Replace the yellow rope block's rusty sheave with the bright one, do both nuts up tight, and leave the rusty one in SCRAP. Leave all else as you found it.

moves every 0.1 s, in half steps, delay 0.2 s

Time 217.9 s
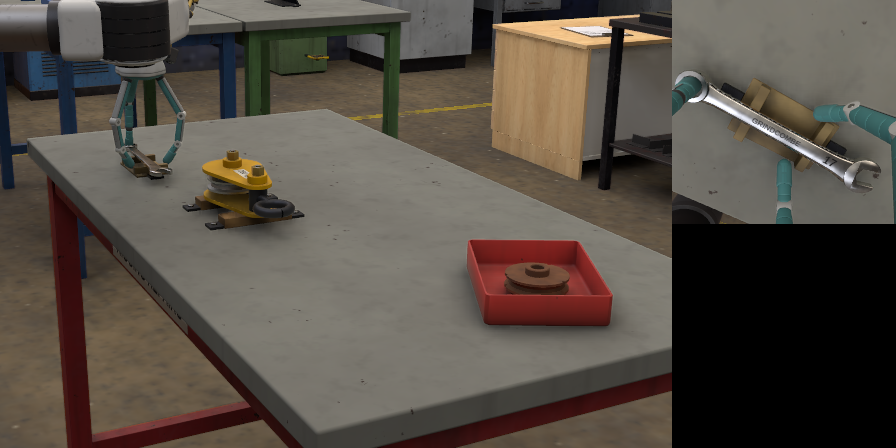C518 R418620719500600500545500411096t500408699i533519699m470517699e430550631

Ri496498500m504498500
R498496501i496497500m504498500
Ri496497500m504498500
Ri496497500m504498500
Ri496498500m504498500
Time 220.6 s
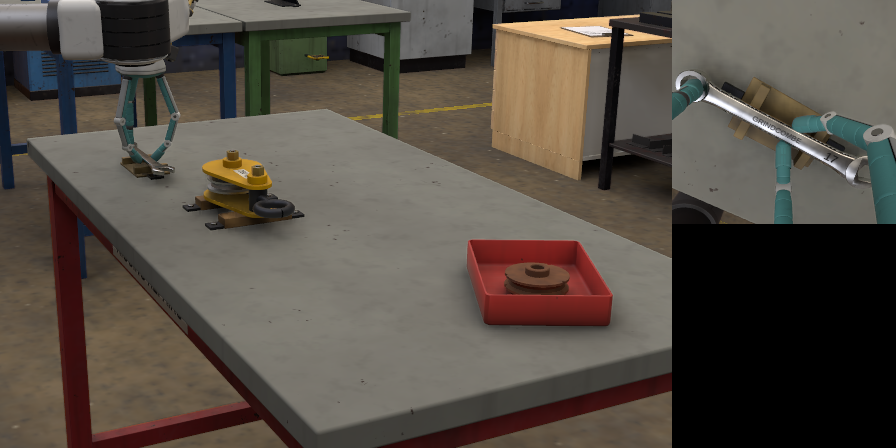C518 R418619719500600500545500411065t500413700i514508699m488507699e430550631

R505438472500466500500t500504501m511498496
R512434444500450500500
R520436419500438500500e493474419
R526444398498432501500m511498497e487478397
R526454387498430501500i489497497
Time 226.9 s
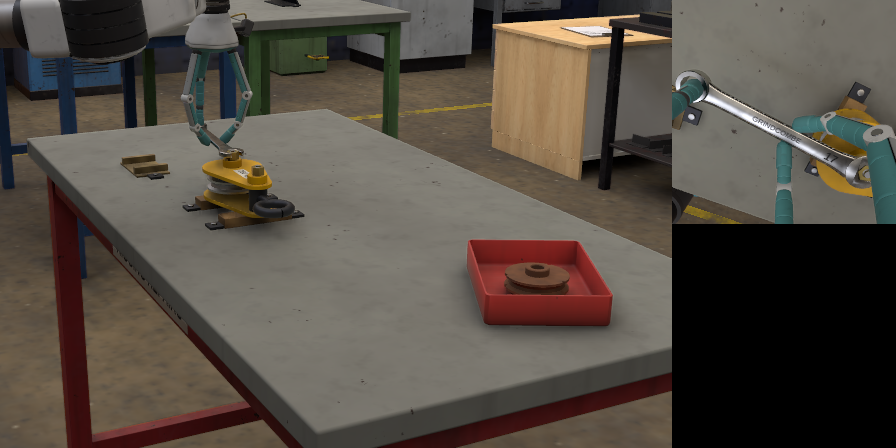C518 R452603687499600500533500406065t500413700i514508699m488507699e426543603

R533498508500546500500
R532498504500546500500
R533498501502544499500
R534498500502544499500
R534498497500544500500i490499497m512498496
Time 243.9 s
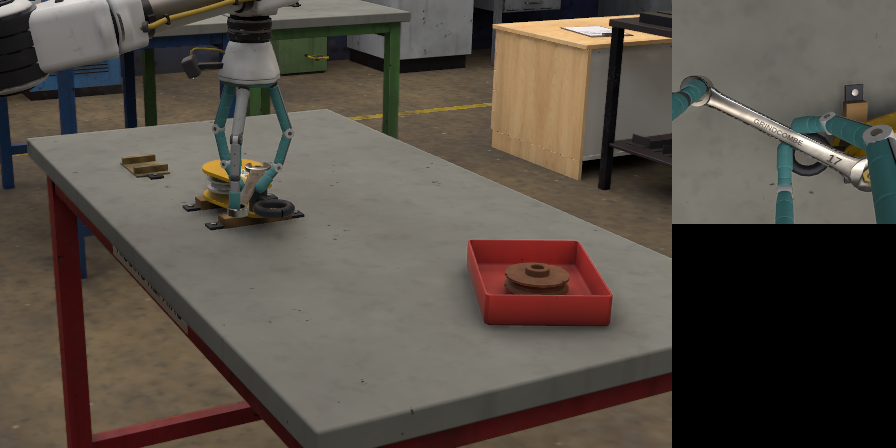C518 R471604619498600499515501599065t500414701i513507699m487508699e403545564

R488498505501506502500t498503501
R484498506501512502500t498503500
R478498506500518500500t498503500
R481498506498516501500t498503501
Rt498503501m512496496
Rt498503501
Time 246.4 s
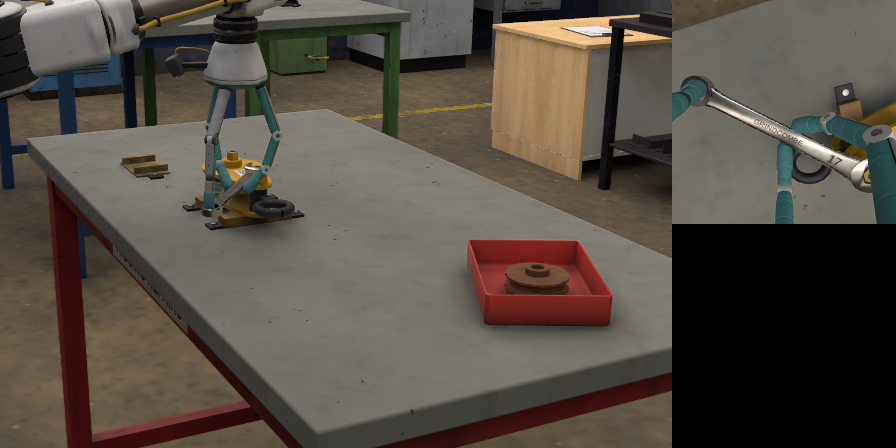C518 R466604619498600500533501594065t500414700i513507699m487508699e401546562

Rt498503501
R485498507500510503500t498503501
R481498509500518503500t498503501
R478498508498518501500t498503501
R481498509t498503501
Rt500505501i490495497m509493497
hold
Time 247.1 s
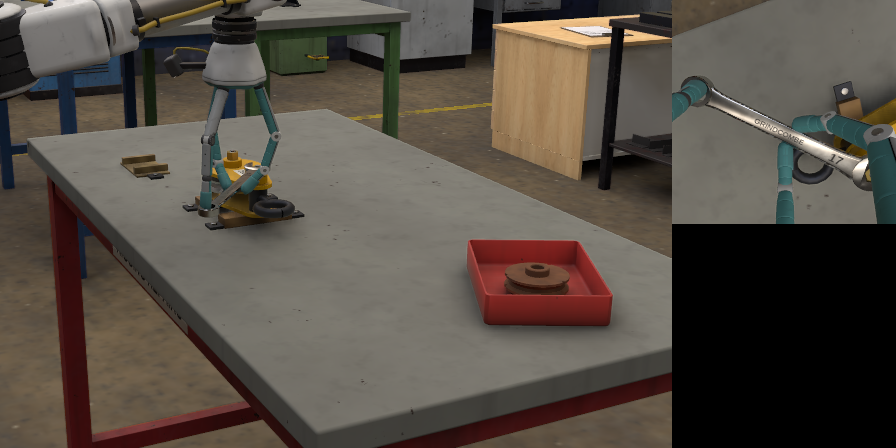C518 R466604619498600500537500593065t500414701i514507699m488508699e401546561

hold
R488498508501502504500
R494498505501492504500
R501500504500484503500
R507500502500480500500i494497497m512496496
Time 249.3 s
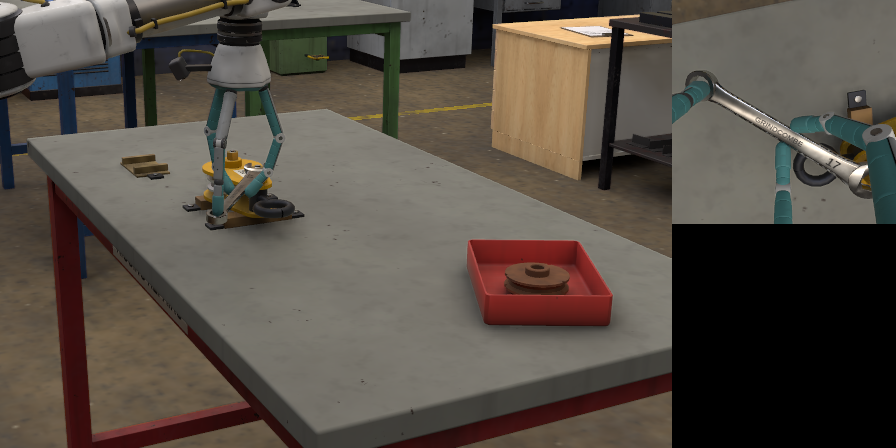C518 R467604615497600500523501597063t500416701i513506699m487507699e401547561

R478460532499456498500t499502500e505486506
R469470562499436498500m511498496e516488515
R462476578497424500500i490498497e521490521
R459484584497422500500e524494524
R459484586500420500500e522490526
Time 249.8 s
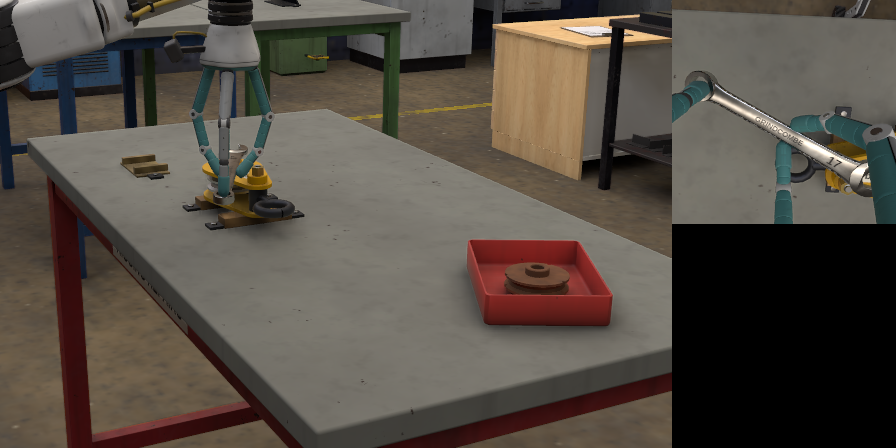C518 R464597619498600499496501600063t500416701i514506699m488507699e400544561

R459488586500420500500
R459490586500420500500
R460494585500422500500i489498497
R460494585502422499500
R459494584502420499500
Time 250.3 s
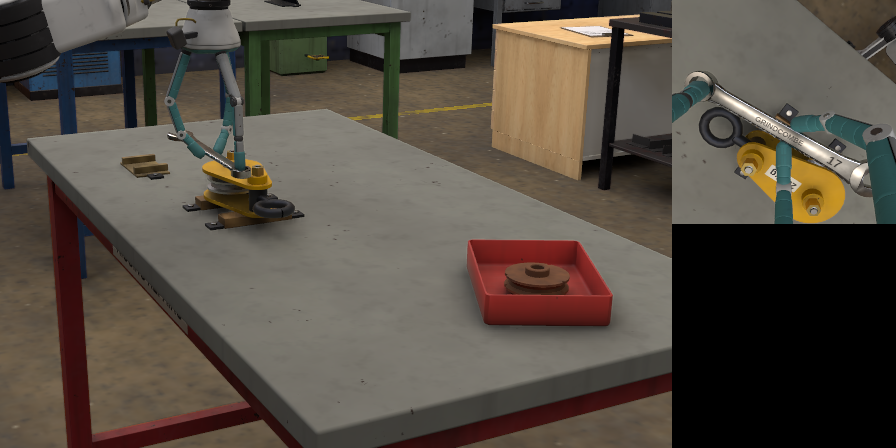C518 R456595636500600497440502580063t500416701i514506699m488507699e406542567

R457494585502420499500
R457496585500420500500
R460496585502422499500e528494542
R459496584502420499500
R459498584502420499500
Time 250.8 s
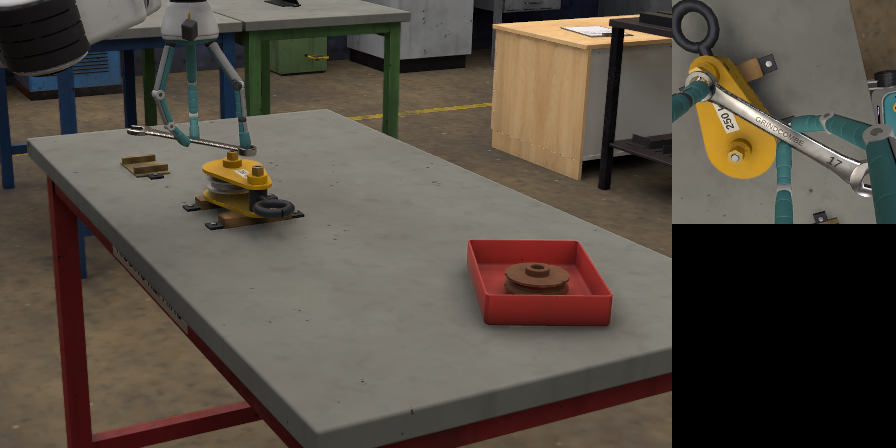C518 R447595655502600498406503533063t500416701i514506699m488507699e412542575

R459500584502420499500m511498497
R459502584502422499500
R459504584502422499500
R459504584502420499500
R459506584502420499500
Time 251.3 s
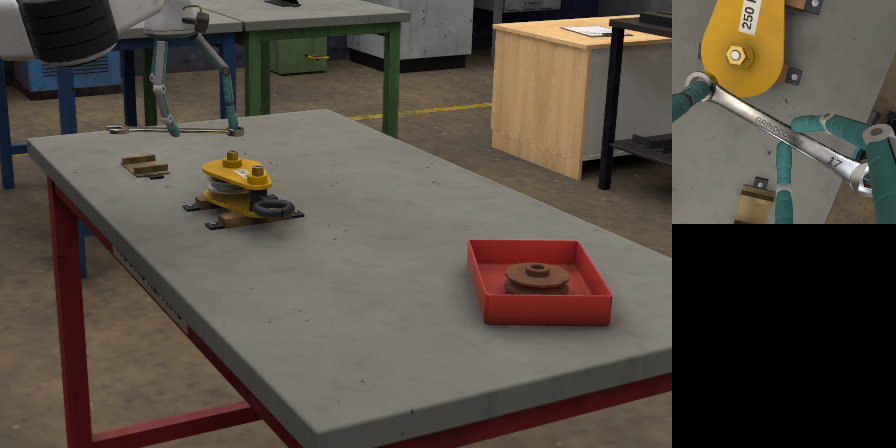C518 R439595672504600500403504474063t500416701i514507699m487507699e419541586

R460506582502420499500i488498496e523500560
R460510582503420500500
R460512582503420500500t500501500
R460516582503420500500i489498497
R462518581502422499500
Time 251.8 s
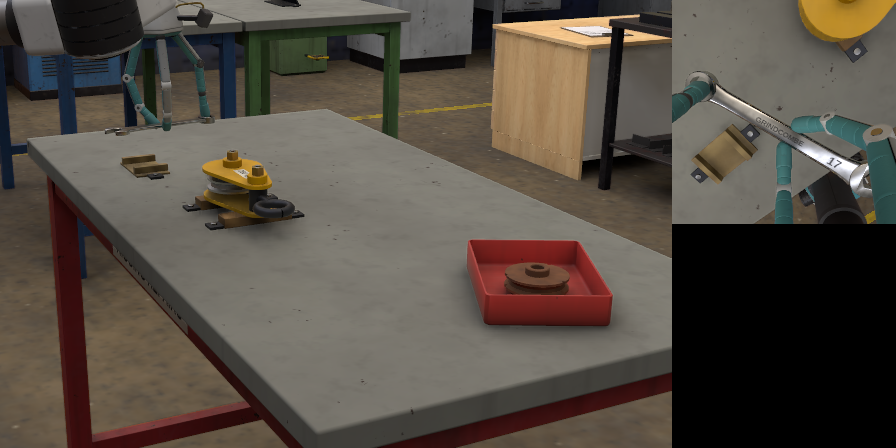C518 R431598690503600503435505424063t500416701i513507699m487507699e424541600

R462522581502422499500
R463526580503420500500
R463534577503420500500
R467542571503420500500
R470548563502424499500
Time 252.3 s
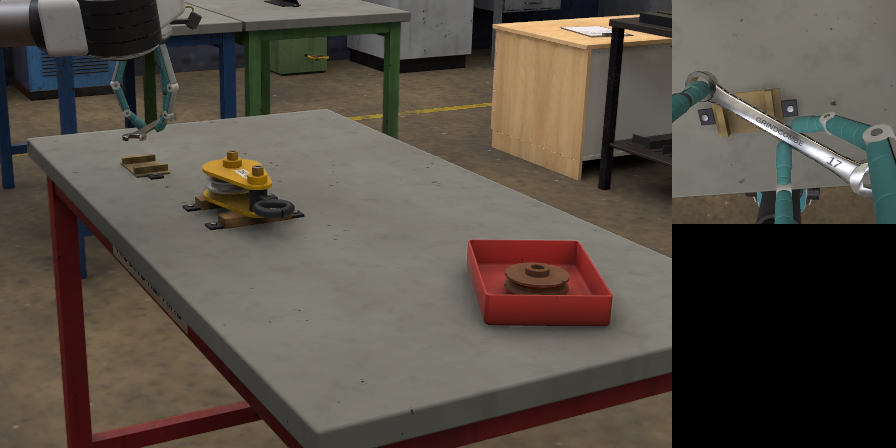C518 R423603708500600506488506401063t500416701i513507699m487507699e428544615

R477556549502428499500
R484554533502442499500
R490548516501460502500
R494536508501478502500
R497528503500490500500i488498496
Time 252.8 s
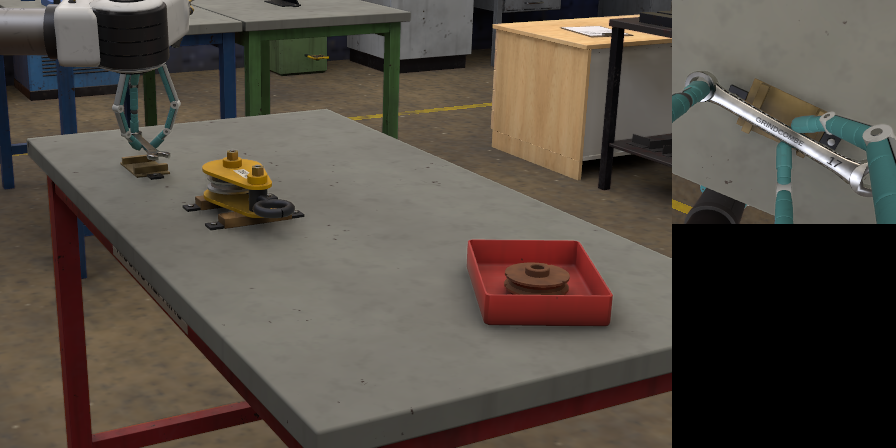C518 R418614719498600506539506408063t500416701i513507699m487507699e430551627

R497516503
hold
R497500500i489498497
hold
hold
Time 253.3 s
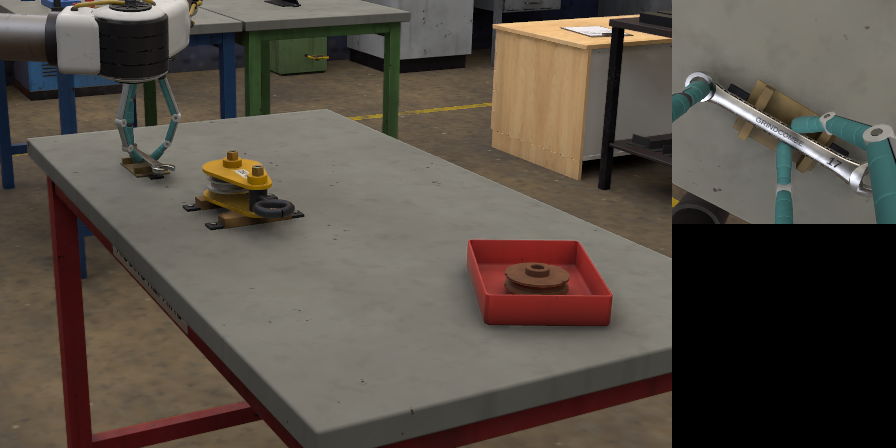C518 R418619719497600506546507411063t500416701i513507699m487507699e429555627

Ri488498496
R497498503i491499497m509498497
Rt500501500i497500499m503499499
Rt500499500i501500500m499500500
Rt500498500i501501500m499501500
Rt500497500i501501500m499501500
Rt500497500i502501500m498502500
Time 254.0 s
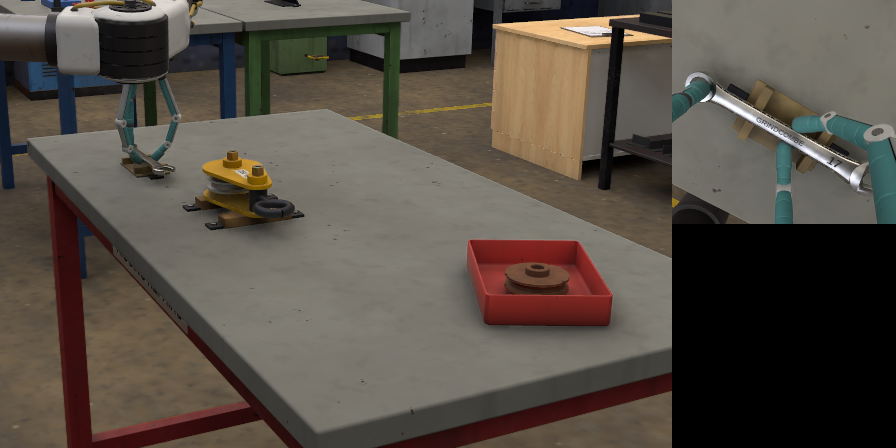C518 R418620719497600506545507411064t500416701i514508699m486508699e429555627

Rt500494500i506504500m494504500
Rt500492499i516509500m484509500
Ri524514500m476514500
Rt500495499i529517500m471517500
R497490500i530518500m470517500
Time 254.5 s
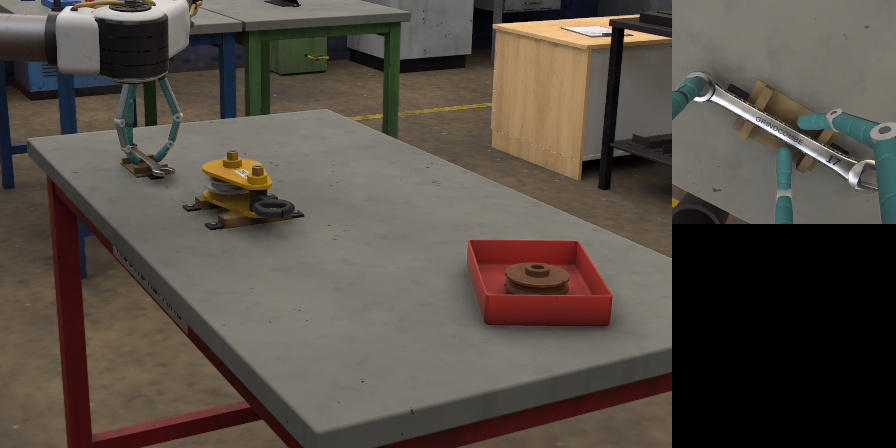C518 R418619719497600506545507411081t500408701i522512699m479512700e429555627

R497478500i529517500m470517500
R498460501i528516500m472516500
R497446503499500498500i519511500m480511500e500466503
R497426503496500498500i512507500m487508500
R497408503495500497500i507505500m493504499
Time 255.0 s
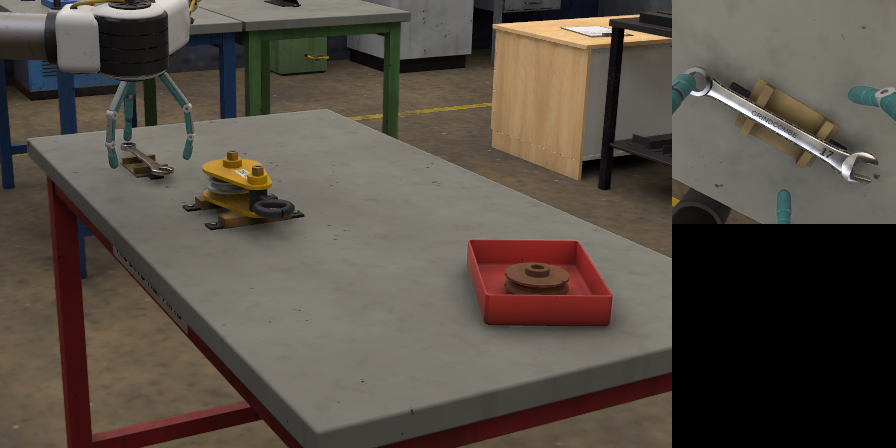C518 R418617719497600506545507411157t500403700i569539700m431540700e430553627

R497396503495500497500
R497394503495500497500
R496404501495500497500
R496418501e493448514
R497436503496500498500e491444508
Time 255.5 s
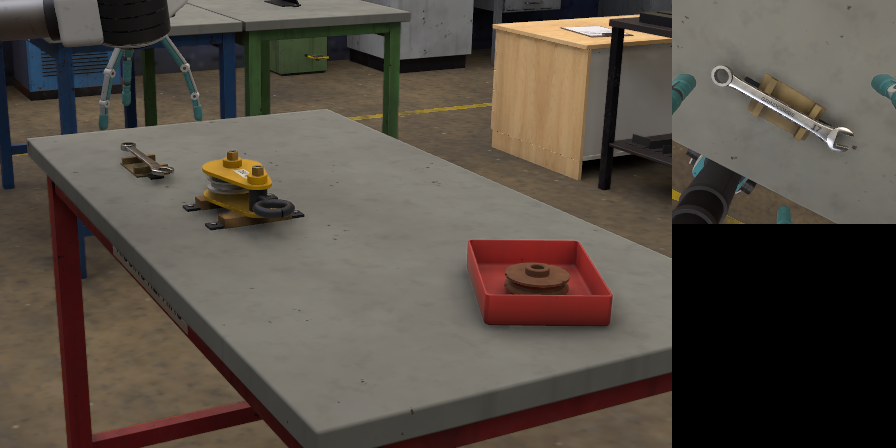C518 R418598719499600503545503411175t500403700i583549700m417548699e429542631

R498450501e491450505
R497466503e493464501
hold
hold
hold
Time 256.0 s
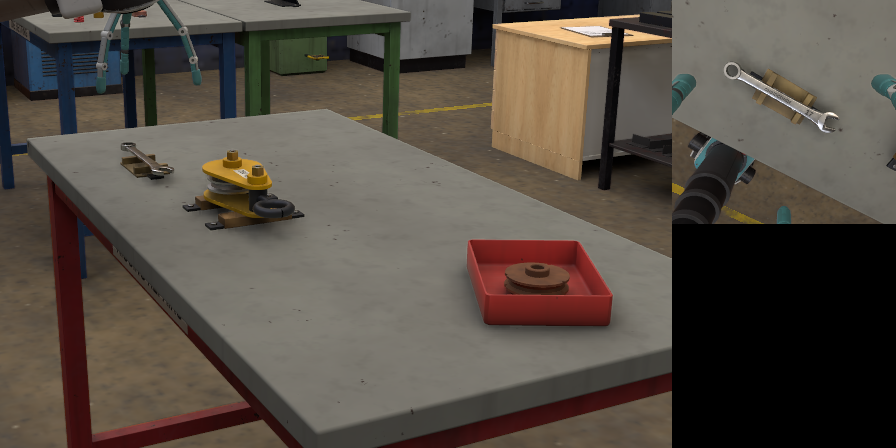C518 R418585719500600501546500411175t500403700i583549700m417548699e427531633

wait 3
R497500500
hold
hold
R498498501
hold
hold
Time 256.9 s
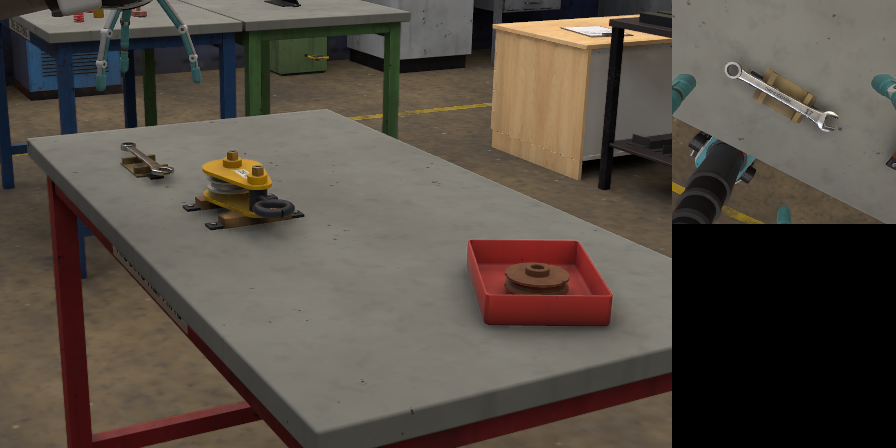C518 R418584719500600501545501411175t500403700i583549700m417548699e427530633

hold
hold
hold
hold
hold
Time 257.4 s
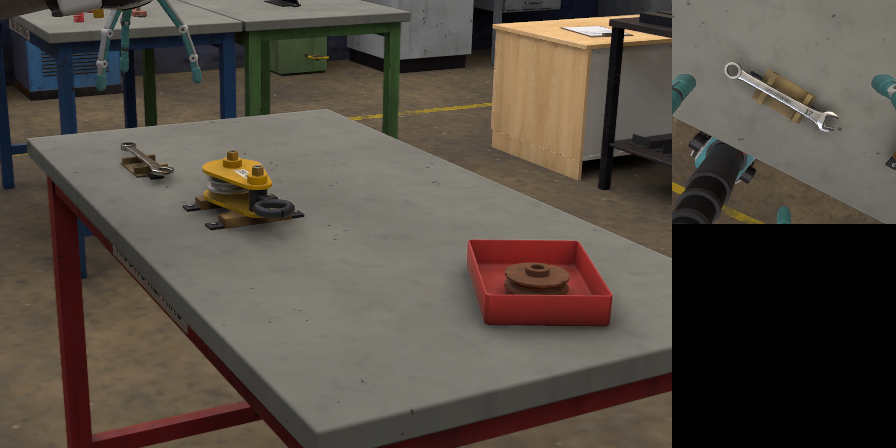C518 R418584719500600501545501411175t500403700i583549700m417548699e427530633

done
